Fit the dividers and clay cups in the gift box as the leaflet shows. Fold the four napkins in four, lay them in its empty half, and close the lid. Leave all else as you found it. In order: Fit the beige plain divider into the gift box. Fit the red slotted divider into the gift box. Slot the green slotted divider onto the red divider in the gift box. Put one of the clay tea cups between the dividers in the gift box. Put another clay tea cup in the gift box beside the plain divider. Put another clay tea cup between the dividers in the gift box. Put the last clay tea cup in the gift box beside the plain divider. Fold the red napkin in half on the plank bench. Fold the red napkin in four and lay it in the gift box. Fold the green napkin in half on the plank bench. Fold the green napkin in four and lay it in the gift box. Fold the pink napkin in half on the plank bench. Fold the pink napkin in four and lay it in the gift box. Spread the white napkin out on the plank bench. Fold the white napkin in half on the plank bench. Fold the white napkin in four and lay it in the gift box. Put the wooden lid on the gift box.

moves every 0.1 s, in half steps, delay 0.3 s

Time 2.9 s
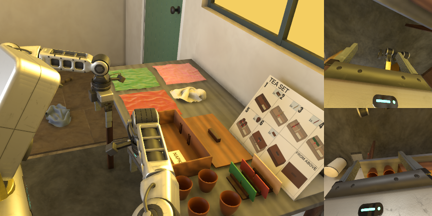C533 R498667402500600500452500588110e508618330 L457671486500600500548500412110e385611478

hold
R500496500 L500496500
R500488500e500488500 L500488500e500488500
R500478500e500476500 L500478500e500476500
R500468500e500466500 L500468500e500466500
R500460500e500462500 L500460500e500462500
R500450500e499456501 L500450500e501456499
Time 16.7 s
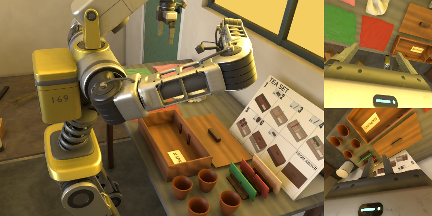C533 R560630475500600500505500600026e547574404 L512621573500600500537500407110e440561573

R541534479501530498500e502508492
R542534477500530500500
R542534477500530500500
R541532479500530500500
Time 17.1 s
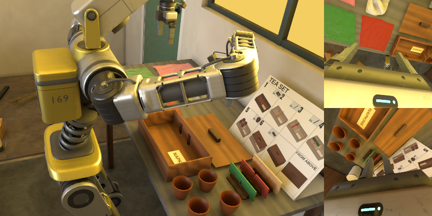C533 R569638470500600500528500596026e548578401 L513620573500600500537500407110e440561573

R541534479500532500500
R541534479500532500500
R541534479500530500500
R542534477498530499500
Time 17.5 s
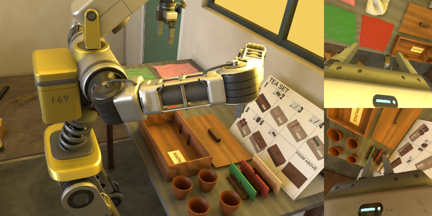C533 R579646464500600500552500585026e550582399 L512621573500600500537500407110e440562573

R542532477498530499500
R541532479501530498500
R541534479501530498500
R542534477500532500500
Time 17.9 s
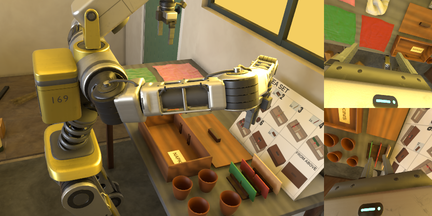C533 R587653460499600500568501573026e551586399 L513621573500600500537500407110e440562573

R541534479500530500500
R541534480501528498500
R537536481501526498500
R532540482500522500500
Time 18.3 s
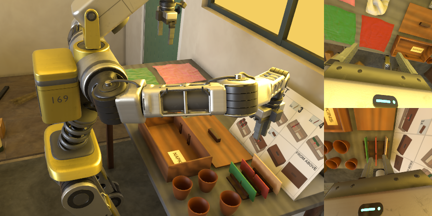C533 R597660455499600500584501555026e552591400 L513621573500600500537500407110e440562573

R527544485500516500500
R519550491500508500500
R514552494500504500500
R512550495
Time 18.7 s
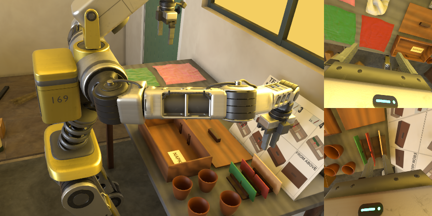C533 R605669451500600500592500538026e553596403 L512621573500600500537500407110e440562573

R509542496
R505530497
R505518497
R502508499
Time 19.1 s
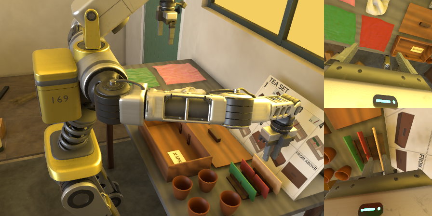C533 R608680450499600500593501536026e553604407 L513621573500600500537500407110e440562573

hold
hold
hold
R500504500
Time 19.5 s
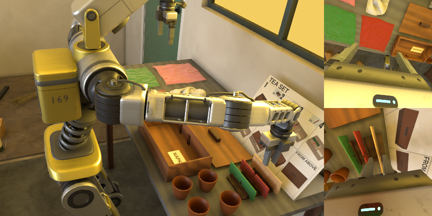C533 R608683449499600500593500536026e553607408 L513621573500600500537500407110e440562573

R500508500
R500514500
R500518500
R500522500
R500526500
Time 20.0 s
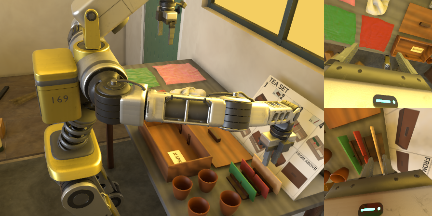C533 R608684449500600500593500536026e553608408 L513621573500600500537500407110e440562573

R500528500
R500528500
R499522502499500498500
R499520502
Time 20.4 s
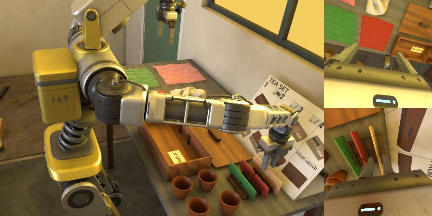C533 R608689449500600500593500536026e553610410 L513621573500600500537500407110e440562573

R498514499
R500510500
hold
hold
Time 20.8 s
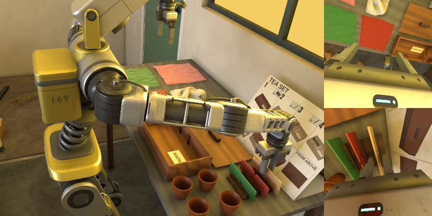C533 R608694449500600499593500536026e552613411 L512621573500600500537500407110e440562573

hold
R501500498500500500493
hold
R500500500500500500493
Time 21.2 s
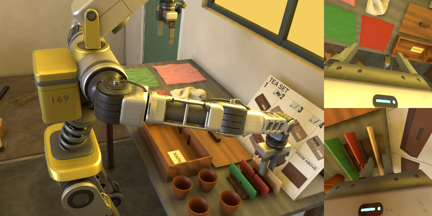C533 R608695449501600500593500536026e552614412 L513621573500600500537500407110e440562573

hold
R500500500500500500496
hold
R500500500500500500497
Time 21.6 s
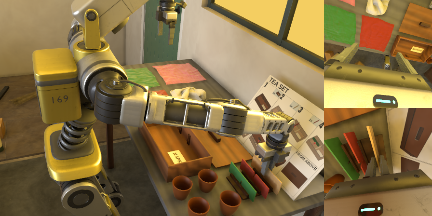C533 R608695449501600500593500536012e552614412 L513621573500600500537500407110e440562573

hold
hold
hold
R500496500
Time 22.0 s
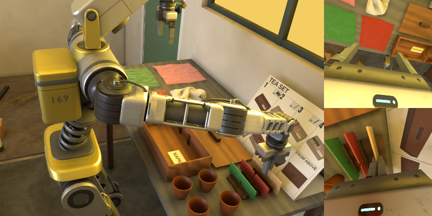C533 R608695449501600500593500536003e552614412 L513621573500600500537500407110e440562573

R500490500500500500504
R500482500
R500476500
R500468500
R498464501e503472490
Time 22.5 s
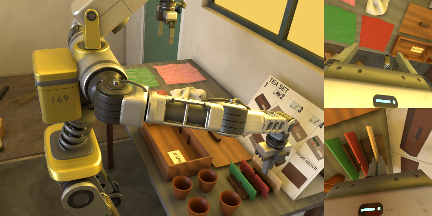C533 R608694449501600500593500536003e553613411 L513621573500600500537500407110e440562573

R498458501e503468490
R496454501e503470488
R493446502e500466485
R489442503499498502500e497460482
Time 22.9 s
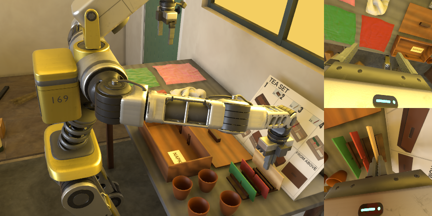C533 R608688449501600500593499536003e553609409 L513621573500600500537500407110e440562573

R483446508502494501500e499466481
R474456511500490500500e497468480
R465468515500484500500
R457480521499476502500
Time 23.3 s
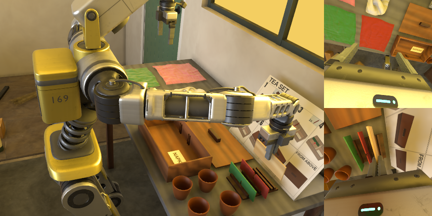C533 R607676450500600500593500536003e553601406 L513620573500600500537500407110e440561573

R452492524499472502500
R449496525500470500500
R447498524500470500500
R447498524500470500500
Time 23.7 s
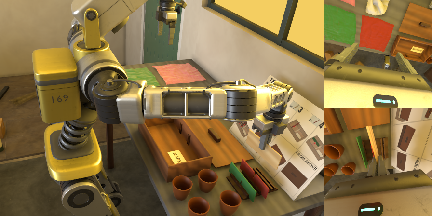C533 R599669453500600500588500548003e552595402 L512621573500600500537500407110e440561573

R447500524501468502500
R447500524501468502500
R447498524500470500500
R447498524500470500500
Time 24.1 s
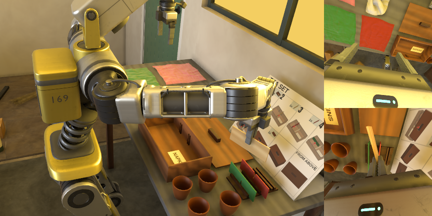C533 R586668459501600500573500569003e552592399 L512621573500600500537500407110e440561573

R447498524500470500500
R447498524500468500500
R447498524499468502500
R447498524499470502500
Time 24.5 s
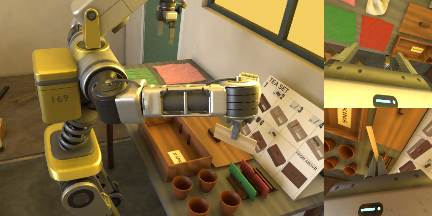C533 R576668464500600500557500582003e552591399 L512621573500600500537500407110e440561573

R447500526500470500500e499488518
R447500524502470501500
R445498524500470500500
R447498524500468500500
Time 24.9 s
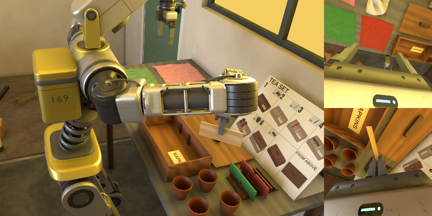C533 R564668469500600500536500593003e552590402 L513621573500600500537500407110e440561573

R447498524499468502500
R447498524499470502500
R447498524500470500500
R447498524502470501500
